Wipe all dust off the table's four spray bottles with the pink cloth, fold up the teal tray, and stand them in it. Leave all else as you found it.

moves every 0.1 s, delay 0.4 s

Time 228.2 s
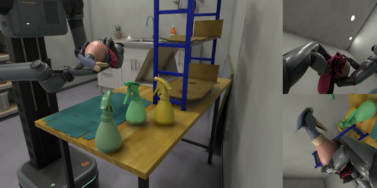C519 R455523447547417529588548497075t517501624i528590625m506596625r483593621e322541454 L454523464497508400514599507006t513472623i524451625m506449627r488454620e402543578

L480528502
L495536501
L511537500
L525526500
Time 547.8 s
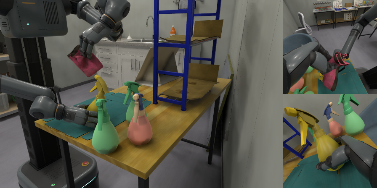C519 R451590444564535569573503431076t535503624i528596623m506594625r484588621e324530430 L441526447459586532546489588003t524472624i524450625m506455623r488455620e459509536

Rm499484498r498497500 Lt497469487i498520490m500507496
Ri498480501m499484498r498497500 Lt498466485i498522489m500508495
Ri498480502m499484499r498497500 Lt497472490i499518492m500505497
Rm499484499r498497500 Lt495480493i499514494m500503498r500499501
Rm499484498r498497500 Lt495483495i499512495m500502499r500498501
Rm499484498r498497500
Rm499484498r498497500 Lt496478493i499513494m500504498
Rm499484498r498497500 Lt496474491i499515493r500501499
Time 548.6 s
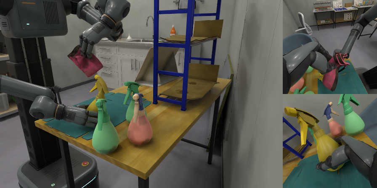C519 R451590444564535569573503431076t535503624i528596623m506594625r484588621e324530430 L441526447459586532546489588002t524472624i524450625m506455623r488456619e459509536

Rm499484498r498497500 Lt497471489i499517492m500506497
R501500501m499484498r498497500 Lt498466486i498519490m500507496r500502499
R503499504500500499500m499484498r498497500 Lt498464484i498522488m500508495
R503499505499500496500m499484498r498497500 Lt497469488i498519491m500506496
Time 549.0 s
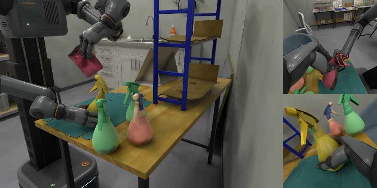C519 R451590444564535569573503431076t535503624i528597623m506594625r484588621e324530430 L441526447459585532546489588003t523473624i524452624m506455623r488455620e459509536

R501499504498500494500m499484498r497497500 Lt496477493i499515494m500504498r500499501
R499499501497499493500m498484498r497497500 Lt495483495i499512495m500502499r500498501
R497499501497499492500m498484498r497497500
R497500500496499491500m498484498r497497500 Lt496478493i499513494m500503498
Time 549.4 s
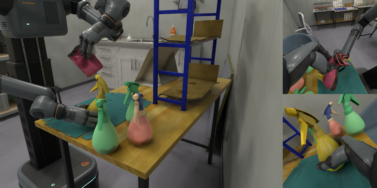C519 R451590445564534569573502431076t535503624i528597623m506594625r484588621e325530430 L441526447459585532546489588002t524472623i524450625m506456623r488457619e459509536

R497502502496499492500m498484498r497497500 Lt496474491i499515493m500505497r500501500
R498502502497499493500m498484498r497497500 Lt497471489i499517492r500501499
R497503501498500494500i499480501m498484498r497497500 Lt497468487i498519491m500506496r500502499
R498502501498500495500m498484498r497497500 Lt498465485i498521489m500507495
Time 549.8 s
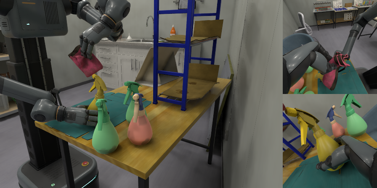C519 R451590445567531568573492432076t535503624i528597623m506594625r484588621e328529428 L441526447459585532546489588003t523473624i524451624m506455623r488455620e459509536

R499501501499500497500m498484498r497497500 Lt498466486m500507496
Rm498484499r497497500 Lt497473490i499517492m500505497r500499500
R499500500500500499500m498484499r497497500 Lt495481494i499513494m500503499r500498501
Ri499481502m498484499r497497500 Lt495483495i499512495m500502499
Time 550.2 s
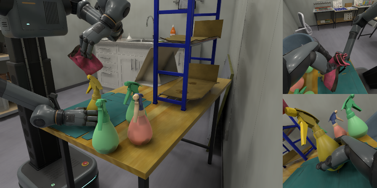C519 R450591446569526567572481433076t535503624i528596623m506594625r484588621e331529428 L441526447459585532546489588003t524472624i524451625m506455623r488456619e459509536

Rm498484498r497497500
Rm498484498r497497500 Lt496479493i499514494m500504498
R500500500t500531500i499482502m499485499r498497500 Lt496476492i499516493r500501500
R500501500t499514501i500492501m499493500r499499500 Lt497473490i499518492m500506497
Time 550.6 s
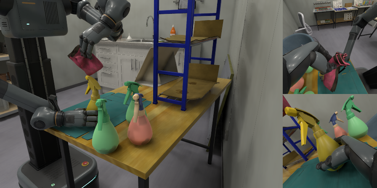C519 R450591446570524567571478434076t535503624i528596623m506594625r484588621e332530429 L441526447459585532546489588003t524472624i524450625m506455623r488455619e459509536

R500502500t499500500i500499500m500501500r500501500 Lt497469488i498520490m500507496r500501499
Rt499500500i500501500 Lt498468487i498520490r500501499
Rt500500501i500501500m500502500r500502500 Lt496475491i499516493m500504497
R500501500t501500501i500502500m500502500r500503500 Lt495483495i499512495m500502499r500498501
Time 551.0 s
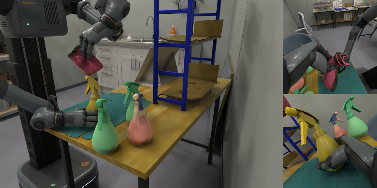C519 R450591446570524567571478434077t536502624i528597623m506594625r484588621e332530429 L441526447459585532546489588003t523472624i524450625m506455623r488455620e459509536

Rt501499500i500503500m500504500r500504500
R500500500501500502500t494492499i501506501m500510500r499514500 Lt495481495m500503499
R499499500502500505500t484485495i501511498m500512498r499515499 Lt496477493i499514494m500504498r500501500
R499499500502501507500t483484494i501507498 Lt497473491i499516493m500505497
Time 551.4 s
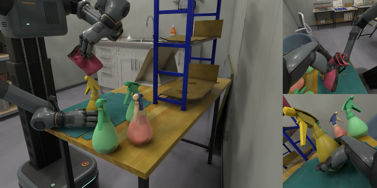C519 R450592446570524567571478434083t535498624i528599623m506596625r484590621e332530429 L441526447459586532546489588003t523472624i524450625m506455623r488456619e459509536

R499499501502501507500t488493497i500502499r499507498 Lt497470489i499518492m500506497
R499498501502501507500t495501500 Lt498467487i498520491m500507496r500501499
R498499501502501507500i500501499 Lt499464484i498521489m500508495r500501499
R499499500502501507500i500501499r500501500
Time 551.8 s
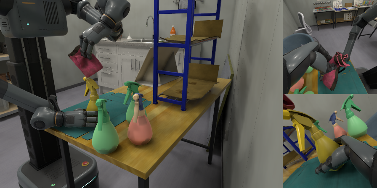C519 R450592446569527567572482433096t525486622i530610622m506608624r482605621e330529429 L441526447459585532546489588003t523473624i524451624m506455624r488455620e459509536

R499499500502501507500 Lt497471489i499517492m500505497
R499498501i500502498 Lt496479493i499514494m500503498r500498501
R499500501501500502500i500503497e498499500 Lt495483495i499512495m500502499
Ri500504496
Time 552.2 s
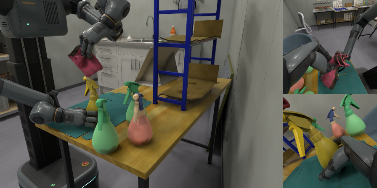C519 R449591446567532567572492431096t517484620i529608622m506610623r482609619e325530430 L441526447459585532546489588002t523472624i524451625m506456623r488457619e459509536

Ri500502498r500499501 Lt496482495
Ri500501500r500498501 Lt496477492i499515493m500505497
Ri500499502 Lt497475492i499516493r500501500
Lt497472490i499518492m500506497
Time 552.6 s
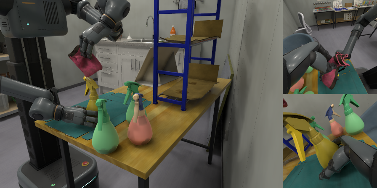C519 R449591446566534567572497431096t517485620i529608623m506610623r482611619e323530431 L441526447459586532546489588003t523472624i524450625m506454624r488455620e459509536

Lt498469487i498520490m500507496r500502499
Lt497475491i499516493m500505497r500500499
Lt495483494i499512495m500503498r500499500
Lt495483495
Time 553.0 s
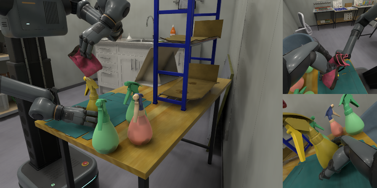C519 R449591446566534567572497431096t517485620i529610622m506610623r482610620e323530431 L441526447459586532546489588003t523472624i524450625m506455623r488455620e459509536

Rr500498500 Lr500498501
R499501499 Lt496479493i499514494m500504498r500499500
R497500498 Lt497475492i499516493m500505498r500501500
R496500496 Lt497472490i499518492m500506497
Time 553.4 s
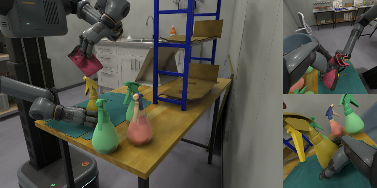C519 R449591446566534567572497431096t517485620i529609622m506610623r482610620e323530431 L441526447459586532546489588003t523472624i524450625m506455623r488456619e459509536

R496501496 Lt498468487i498520490m500507496
R496501496 Lt497474491i499516493m500505497
Lt496479493i499513494m500503498r500499500
Rr500501500 Lt496482495i499511495m500502499
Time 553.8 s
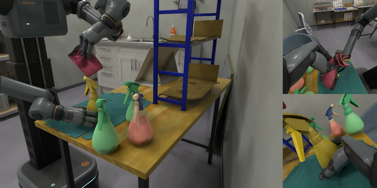C519 R448591445566534567572497431096t517485620i529609622m506610623r482609620e323529430 L441526447459585532546489588003t523472624i524451625m506455624r488455620e459509536

hold
Lt496478493i499513494m500504498
Rr500502500
Lt496483495i499512495m500503498
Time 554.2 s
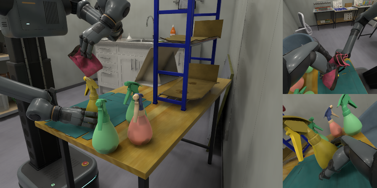C519 R447591444566534567572497431096t517485620i529609622m506610623r482608620e323528429 L441526447459586532546489588003t523473624i524451624m506455623r488456620e459509536

hold
Ri500498501m500498501r500500501
R504500502t500506502i499493502m500493501r501494501
R508499507t499511503i499488502m500488501r501488500
R507499508m500489501r501488500
R504499504i499492500m500488500r501489500
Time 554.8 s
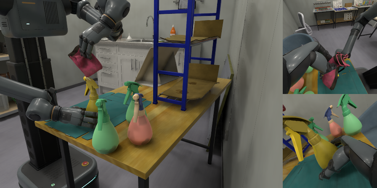C519 R447591444566534567572497431096t517485620i529609622m506610623r482608621e323529429 L441526447459586532546489588004t523472624i524449625m506454624r488455620e459509536

R501499500t500506500i499490500m500499500r501488500
Rt500502500i499487500m500501500r501488500
Rt500505501i500498500m500498500r500501500
Rt501521502i500494501m500493500r500499500
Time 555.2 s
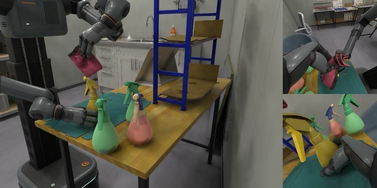C519 R449591446566534567572497431087t517494623i528597624m506599625r483596621e323531431 L441526447459585532546489588004t523472624i524449625m506454624r488455620e459509536

Rt502537501i499487501m500489500r500497500
Rt502542498i499480500m500488500r500495500
Rt502539498i498478500m500487500r500494500
Rt502538497i498477499m500485499
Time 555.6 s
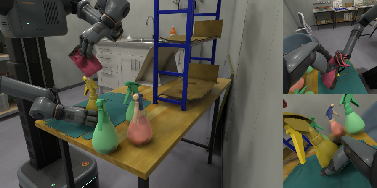C519 R449591446566534567572497431083t516494623i528591624m506597624r483591621e323531431 L441526447459585532546489588004t523472624i524449625m506454624r488455620e459509536

Rt501537497r500493500 L502504497499501499500
L507516489495503494500
R500501500 L511527483492504491500
R500502500 L510533484492504490500t496482495i499513495
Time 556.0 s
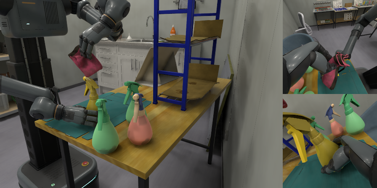C519 R449590446566534567572497431077t517501624i528591625m506597625r483592621e323531431 L441526447459586532546489588004t523472624i524449625m506454624r488455620e459509536

L504535490493503492500t496478493i499515494m500505498
R499502500 L497538500t497475491i499517492m500506497r500501500
R499503500 L493535506t497471489i498519491m500507496
L495520505t497475491i499516493m500505497
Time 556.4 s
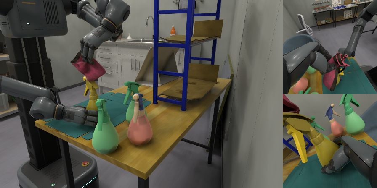C519 R449590446566534567572498431077t517500624i528591624m506597624r483592621e323531431 L444532443466590527548491587004t523472624i524449625m506454624r488455620e458509534

L498507502500500499500t496482494i499513494m500503498
Lt496479493i499515493m500504497
Lt496475491i499517492m500505497
Lt497472489i498519491m500507496
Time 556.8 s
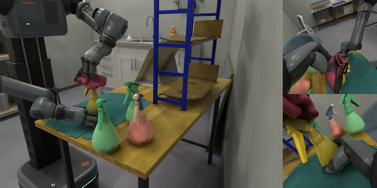C519 R449590446566534567572497431077t517500623i528591624m506596624r483592621e324530431 L444548441473594522549494587002t523471623i524450625m506455624r488455620e455514536

Rt498537497i499478499r500493500 Lt498469488i498522490m500508496r500501499
Lt498467486i498523489
Lt498465485i498524488m500509495r500501499
hold
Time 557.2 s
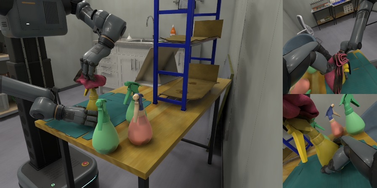C519 R449590446566534567572497431077t518500624i528591624m506596624r483591621e324531431 L444547441474594522549493587003t524471623i524449625m506454623r488456620e455514536

hold
hold
hold
hold
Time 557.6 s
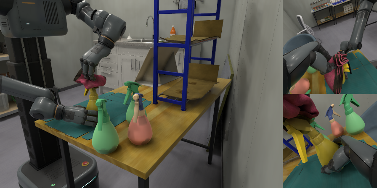C519 R449590446566534567572497431077t518500624i528591624m506596624r483592621e324531431 L443547441474594522549493587002t524471623i524450625m506455623r488457619e455514536

hold
Rt497537497i499478499
hold
hold
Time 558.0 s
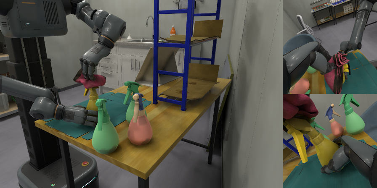C519 R449590446566534567572497431077t518500624i528591624m506596624r483592621e324531431 L443547441474594523549493587002t524471623i524450625m506455623r488457618e455514536

hold
hold
hold
hold
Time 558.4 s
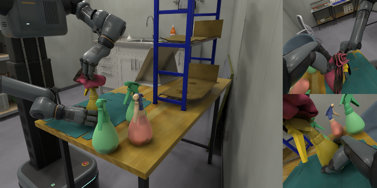C519 R449590447566534567572498431077t517500624i528591624m506596624r483592621e324531431 L443547441474594523549493587002t524471623i524450625m506455623r488457618e455514536

hold
hold
Rt496537497i499478500
Ri499478500
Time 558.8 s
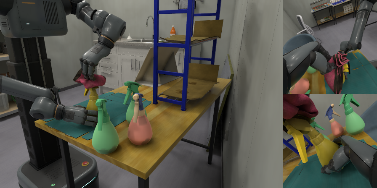C519 R449590447566534567572498431077t517500624i528591624m506596624r483592621e324531431 L443547441474594523549493587002t524471623i524450625m506455623r488457618e455514536

Ri499478499
hold
hold
Rt496537497i499478499
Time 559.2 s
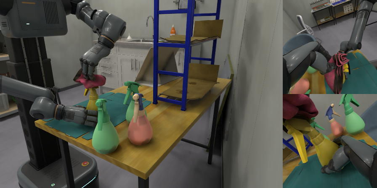C519 R449590447566534567572498431077t517501624i528591625m506596624r483592621e324531431 L443547441474594523549493587002t524471623i524450625m506455623r488457618e455514536

Ri499478499
Ri499478499
Ri499478499
Ri499478499
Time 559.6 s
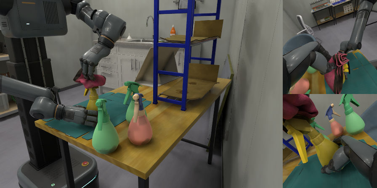C519 R449590447566534567572498431076t517500623i528590624m506596624r483592621e324531431 L443547441474594523549493587002t524471623i524450625m506455623r488457618e455514536

Ri499478500
Ri499478500
Ri499478499
Rt496537497i499478499
Ri499478499
Ri499478499
Ri499478499
Ri499478499
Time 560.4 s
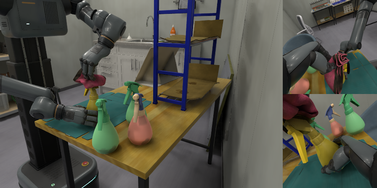C519 R449590447566534567572498431077t517501623i528591625m506596624r483592621e324531431 L443547441474594523549493587002t524471623i524450625m506455623r488457618e455514536

Ri499478499
Ri499479499 L502506500
Ri499479499 L503503499
Ri499478500 L501501501
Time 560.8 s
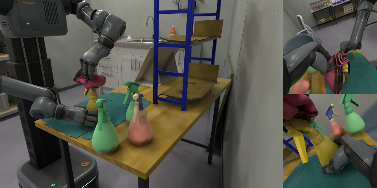C519 R449590447566534567572498431076t516500623i528591625m506596624r483592621e324531431 L443547441474594523549493587002t524471623i524450625m506455623r488457618e455514536

Ri499479500 L495498506
Ri500479500 L494499506
Ri500479499 L505504497
Ri500479499 L509506492
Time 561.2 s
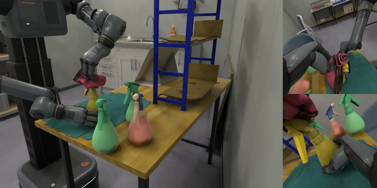C519 R449590447566534567572498431077t516500623i528590624m506596624r483592621e323531431 L443547441474594523549493587002t524471623i524450625m506455623r488457618e455514536

Ri500479499 L499501500
Ri500479499 L493498506
R499504500i500479499r501492501 L502502499
Ri500480499 L508506493
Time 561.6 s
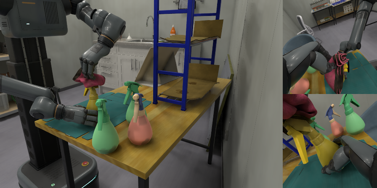C519 R449590447566534567572498431076t516500623i528590625m506596624r483592621e323531431 L444547441474594522549493587002t524471623i524450625m506455623r488457618e455514536

Rt498537497i500479499 L500502500
Ri500479499r500493500 L494498505
Ri500480499 L502502499
Ri500480499 L512508491502500503500
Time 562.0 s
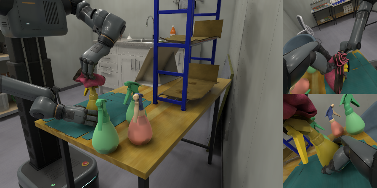C519 R449590447566534567572498431076t515500623i528590624m506596624r483592621e323531431 L444547441474594522549493587002t524471623i524450625m506455623r488457618e455515537

Ri500479499 L514509488507500508500
Ri500479499 L513512488511500512500
Ri500479499 L517519485512500514500
Ri500479499 L514518488510500512500
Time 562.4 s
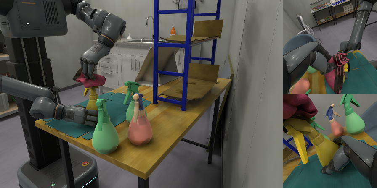C519 R449590447566534567572498431076t516500623i528590624m506596624r483592621e323531431 L444547441474594522549493587002t524471623i524450625m506455623r488457618e455515537

Ri500479499 L501505499506500507500
Ri500479499 L495498505
Ri500480499 L503505499
Ri500480500 L508509494
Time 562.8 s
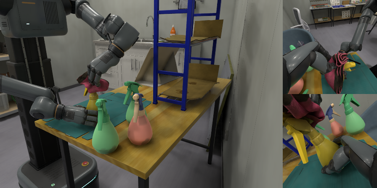C519 R449590447566534567572498431076t516500623i528590624m506596624r483592621e324531431 L450552436458583536551489585002t524471623i524450625m506455623r488457618e453507522

Rt499537498i500480500 L499500500
Ri500479500 L493494505
Ri500480499 L502503500
Rt499538497i500480499 L507509495
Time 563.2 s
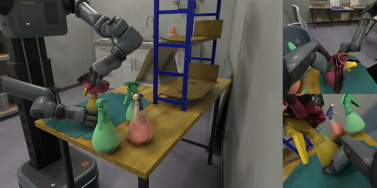C519 R449590447566534567572497431077t515500623i528590624m506596624r483592621e323531431 L451553435455581539552488585002t524471623i524450625m506456623r488457618e450502515

Ri500480499 L498500500
Ri500480499 L493494504
R499504500i500480500r500493500 L502503500
Ri500480500r500493500 L507508496
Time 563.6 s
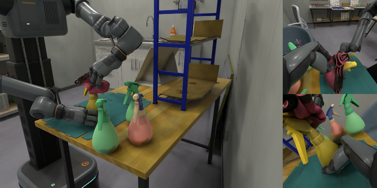C519 R449590447566534567572497431076t515500623i528590625m506596624r483592621e323531431 L451553436455581538552488585002t524471623i524450625m506456623r488457618e451503517

Ri500480500r500493500 L498500500
Ri500479499r500493500 L491491506
Ri500479499 L492492508
Ri500480499
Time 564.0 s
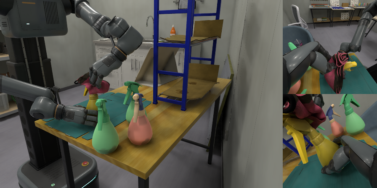C519 R449590447566534567572497431077t516500623i528590625m506596624r483592621e323531431 L451553436455581538552488585002t524471623i524450625m506456623r488457618e450503517

Ri500480499r500493501
Ri500480500r500492501
Ri500480500r500493500
Ri500480499r500494500
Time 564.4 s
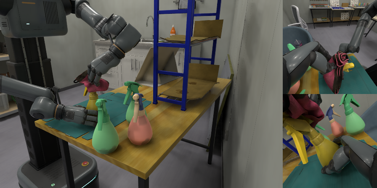C519 R449590447566534567572497431077t515500623i527590625m506596624r483592621e323531431 L448550438456581538552488585002t524471623i524450625m506456623r488457618e452505520

Rt499538497i500479499r500494500 L500499501497500497500
Ri500479499r500493500 L497494503491500489500
Ri500480499r500493500 L495489506485500483500
Ri500480499r500493500 L492487507483501479500
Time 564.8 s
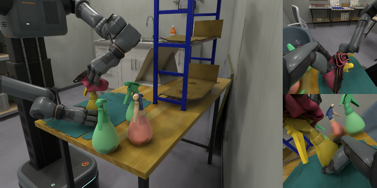C519 R449590447566534567572497431077t516500623i528590625m506596624r483592621e323531431 L448550437455581539552488585002t524471623i524450625m506456623r488457618e452506520

Ri500480499r500493500 L489487506483501475500
Ri500480500r500493500 L485490502488502473500
Ri500480500r500493500 L482497497499502474500
Ri500479500r500493500 L480507491510502476500
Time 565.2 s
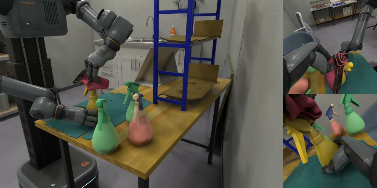C519 R449590446566534567572498431076t516500623i528590624m506596624r483591621e323531431 L447547439472593525550492586002t524471623i524450625m506455623r488457618e454511530

Ri500479499r500493500 L477515484520502476500
Ri500479499r500493500 L477520483526501476500
Ri500479499r500493500 L478523486527501476500e474466437
Ri500480499r500493500 L487525495522500480500e475473453
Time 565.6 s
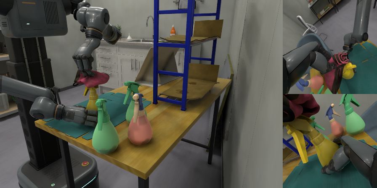C519 R449590446566534567572498431077t516500623i528590625m506596624r483592621e324530431 L441546438514597519546477585002t523471623i524450625m506455624r488457618e456512535

Ri500480499r500493500 L502525509513500488500
Ri500480499r500493500 L508522515505500495500
Ri500480500r500493500 L506512510t498467486i498522489m500507496
Ri500480500r500493500 Lt497474490i499517492m500505497r500499501
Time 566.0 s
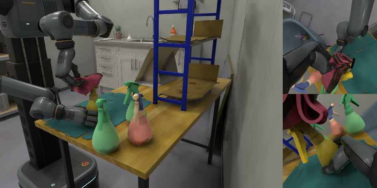C519 R449590446566534567572498431076t516500623i528590624m506596624r483591621e324530431 L433555434544574551532434568002t523471623i524450625m506455623r488457618e446500511

Ri500480500r500493501 Lt496481494i499513494m500503498r500498501
Ri500479499r500493501 Lt496483495i499512495m500502499
Ri500479499r500493500
Ri500479499r499494500 L507500497
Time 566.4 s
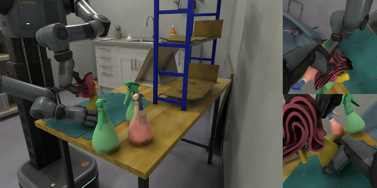C519 R449590447566534567572497431077t516500623i528590624m506596624r483592621e324530431 L435560438547570554529430565002t523471623i524450625m506455623r488457619e446502512

Ri500480500r499494500 L513499491r500499501
Ri500479500r500493500 L508499494t496481494i499514494m500504498
Ri500479499r500493500 L495499504t497477492i499516493m500505497r500501500
Ri500479499r499493500 L486499513t497474491i499518492m500506497
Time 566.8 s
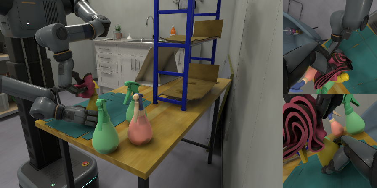C519 R449590446566534567572498431077t516500623i528590624m506596624r483592621e324530431 L436560438547570554529430565004t523472624i524450625m506454624r488455619e446502511

Ri500479499r499493500 L484499517t498471489i498519491m500507496r500502499
Ri500480499r499493500 L493499508t499467487i498521490m500508496
Ri500480500r499493500 L506499495t499464484i498523488m500509495r500502499
Ri500480500r499493501 L516499487t498468487i498521490m500507496r500501499
